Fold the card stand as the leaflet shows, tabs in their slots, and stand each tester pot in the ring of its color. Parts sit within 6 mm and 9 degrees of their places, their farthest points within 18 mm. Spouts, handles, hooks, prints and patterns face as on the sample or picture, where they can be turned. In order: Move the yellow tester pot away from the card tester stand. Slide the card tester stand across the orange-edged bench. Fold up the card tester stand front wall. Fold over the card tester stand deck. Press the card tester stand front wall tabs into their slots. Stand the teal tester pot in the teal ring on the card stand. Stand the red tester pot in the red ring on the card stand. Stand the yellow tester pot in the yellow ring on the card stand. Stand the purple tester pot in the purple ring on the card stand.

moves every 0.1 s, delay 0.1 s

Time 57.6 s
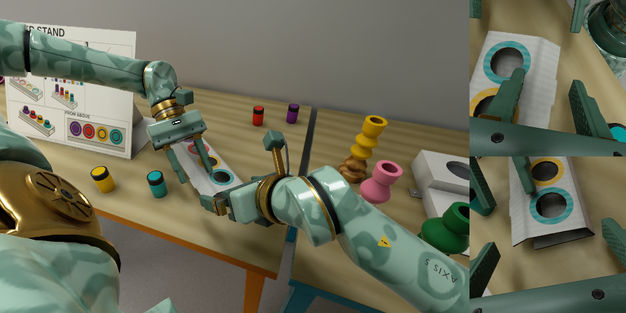C541 R498587325448560560583519552110e576567242 L480586331539569440416500446049e404518325 E549541

R493504514496500507500
R489507518499500503500 L500501500
R488508517
R491507513
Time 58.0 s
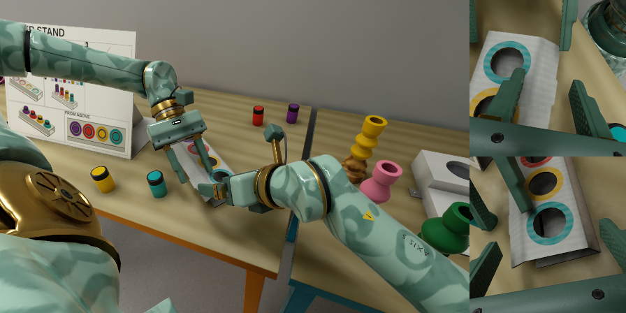C541 R494589332444559558581527552105e570569245 L480586331539569440416500446049e404518325 E549541

R495506506502500497500
R497504502504500494487
R499503500505500493500 L500502500
R501504500505500492491
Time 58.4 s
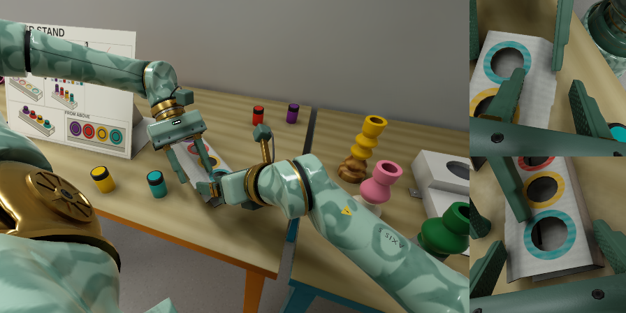C541 R493591334447560560583521553093e568568246 L480587331539569440416500446049e404518325 E549541

R502505500505500492500 L500502500
R502504500504501493490
R502504501503500494500 L500501499
R501502501503500495492
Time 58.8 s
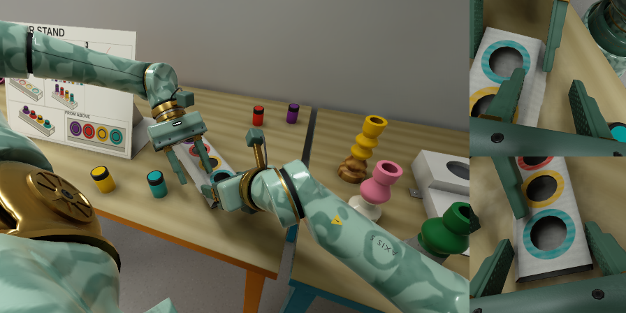C541 R493593334454561564584507553077e568567247 L480587331539569440416500446049e404518326 E549541

R501502501502500497500 L500501500
R501502501501500498500
R501503501501500498500
hold
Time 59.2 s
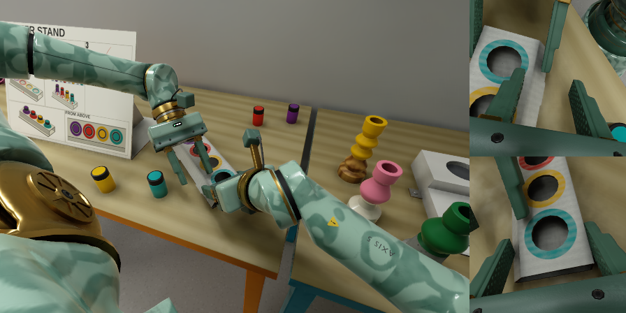C541 R494593334456561565584504553076e568566247 L480588331539569440416500446049e405519326 E549541

R501503501500500499490
hold
hold
R500503500501500498500 L499501499
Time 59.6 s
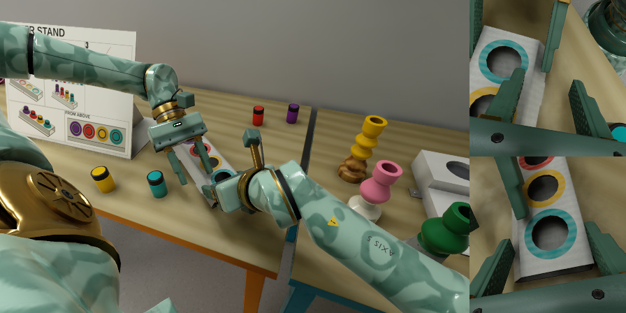C541 R494593334455561565584505553076e568566247 L480588331539569440416500446049e405519326 E549541

R500503500502500497500 L499503499
R500504500 L499504499
R500506500 L499504500
R500507500501500498500 L500504500
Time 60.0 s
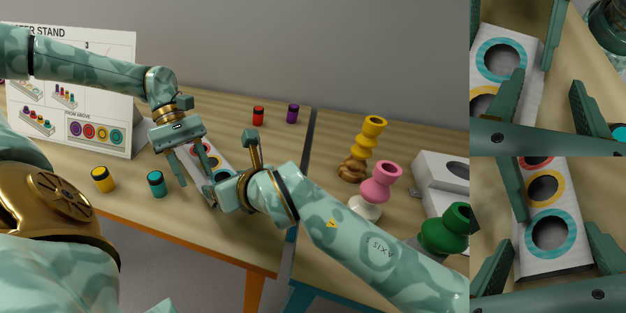C541 R493593334456561566585503553076e568566247 L479589331539569440416500446049e405519326 E549541

R500508500 L500504500
L500504500
hold
R500506500 L499500500
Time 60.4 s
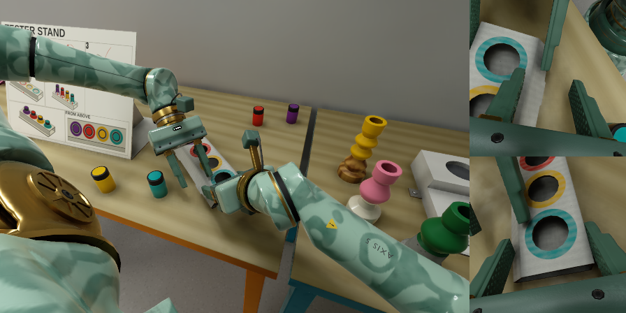C541 R493593334456561566585503553076e568567247 L480590331540569440416501446048e405519326 E549541

R500505500 L499498500
L500497500
R500505500500500498500
hold
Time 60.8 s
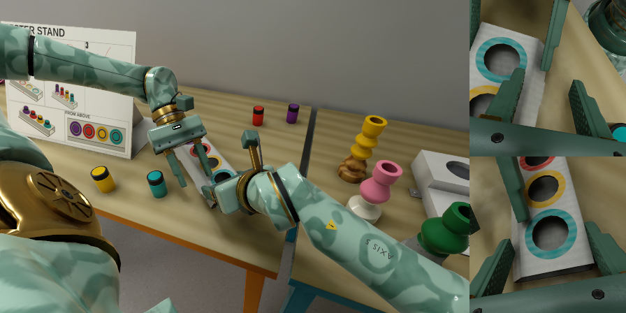C541 R493593334456561566585503553076e568566247 L480589331539569440416500446049e405519326 E549541

hold
hold
hold
L500499499
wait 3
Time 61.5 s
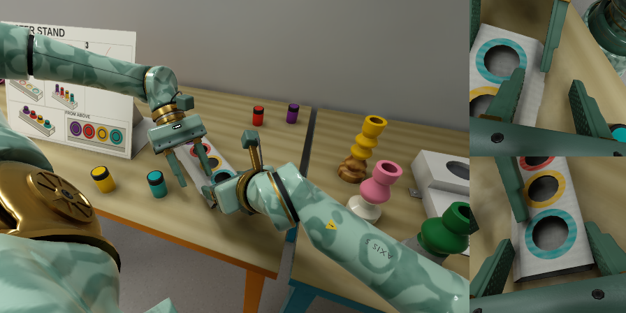C541 R493593334456561566585503553076e568566247 L480589330539569440416500446049e405519326 E549541

R500504500 L500499500
R500503500
R500504500 L499501500
R500505500501500498500 L499505500
R500506500501500497500 L500507500
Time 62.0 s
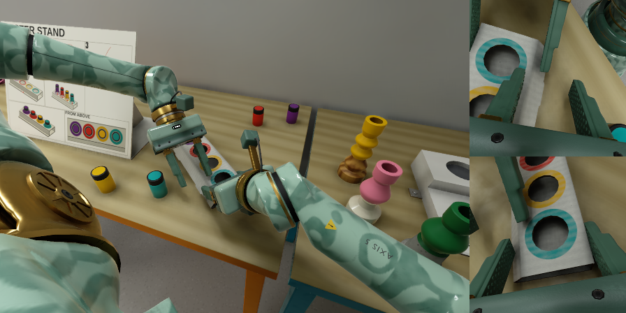C541 R493593334457561566585502553076e568566247 L479589330539569440416500446049e404519326 E549541

R500507501501500497500 L500507500
R500508501
R500507501
R500505501 L500500500
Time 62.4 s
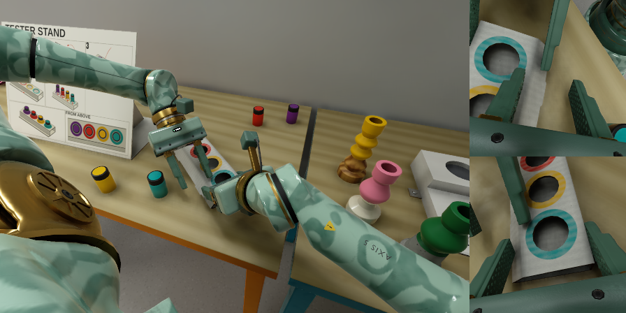C541 R493593334457561567585502553076e568567247 L480590331540569440416501446048e405520327 E549541

R500504501500500498500 L500496500
L500495500
R500504501500500499500
hold
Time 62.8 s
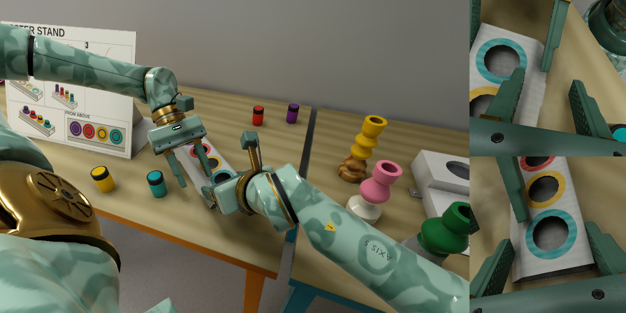C541 R493593334457561567585502553076e568567247 L479589330539569440416500446049e404519326 E549541

hold
R500503501500500499500 L500498500
R500502501
R500503500500500498500 L500502500
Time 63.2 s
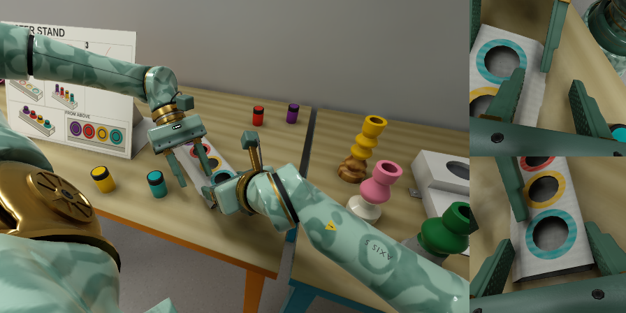C541 R493593334456561566585503553076e568567247 L480589330539569440416500446049e404519326 E549541

R500504500501500497500 L500507500
R500506500501500496500 L499510500
R500507500502500496500 L499509500
L499509500
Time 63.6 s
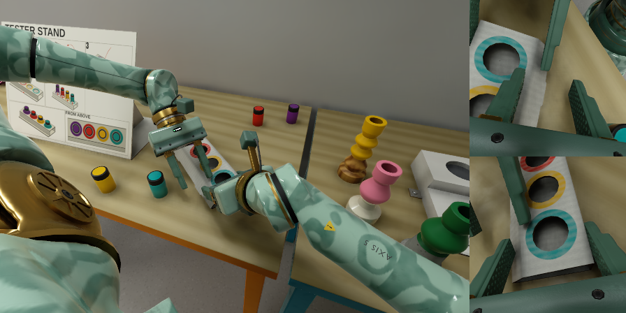C541 R494593334458561567585501553076e568566247 L480591331540569440416501446048e405520327 E549541

L500506500500500501503
R498505500500498498500 L500500500
R498504500499498500500 L499493500
R498504500499499499490 L499493500
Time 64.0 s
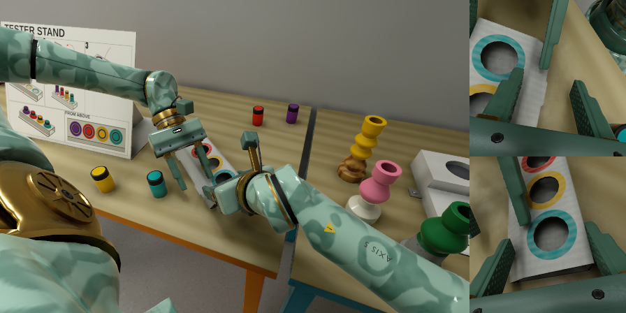C541 R494593334457560567585501553075e568566247 L479591330540569440416501446051e404520327 E549541

R499505500499500498490
R499505500500500498490
hold
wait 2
R499502500499499499500
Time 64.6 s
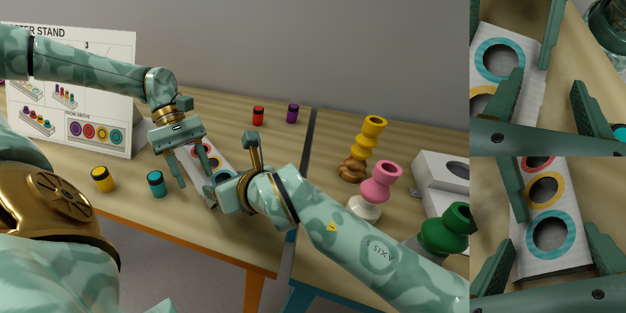C541 R494593334457561567585502553074e568567247 L479589330539570440416500446051e404519326 E549541

R499499499498499500510
R499497499498500501506 L500499500
R498495499499500501507 L500498500
R498495499498500502500
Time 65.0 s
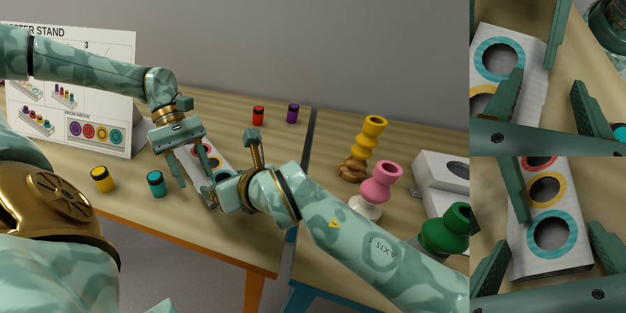C541 R494592334456561565585504553082e568566247 L479589330539569440416500446051e404519326 E549541

R498496498498500503522 L500499500
R497500498
R497503498 L500500499
R498505498
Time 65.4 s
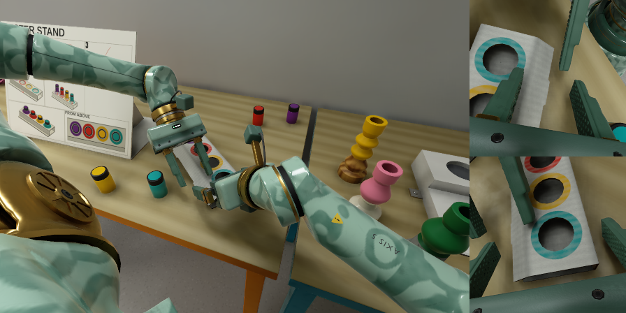C541 R493591333454561564584508553110e568566247 L480589330539569440416500446051e404519326 E549541

R498507499
R499506499
R500504500
R500502500
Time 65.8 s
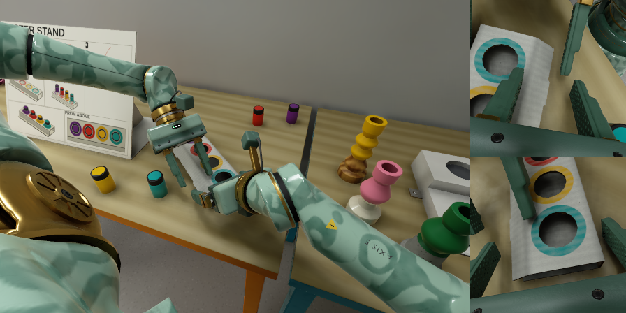C541 R492593333454561564584508553110e568568247 L480589330539569440416500446051e404518326 E549541

hold
hold
hold
R501500500500500500488
R501500500500500500480
